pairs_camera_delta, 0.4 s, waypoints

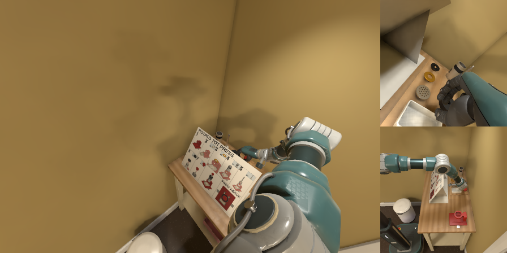R 329 209 858, -16 63 76, -60 -67 43, 14, tips 15 32 124, 24 61 125, 6 61 125, -10 40 66, -21 39 59. Base. Camera 802, 0 -77 -64

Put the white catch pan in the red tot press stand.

position x=-2 y=+4 z=+4 rotation rx=-1.8 ry=+0.6 rz=-1.3 grip=-1 thumb thumb_x=+0 thumb_y=+0 thumb_z=+0 index index_x=+1 index_y=+1 index_z=+0 middle middle_x=+0 middle_y=+0 middle_z=+0 ring ring_x=+0 ring_y=+0 ring_z=+0 little little_x=+0 little_y=+0 little_z=+0 | base forward=+0 left=+0 turn_left=+0.0
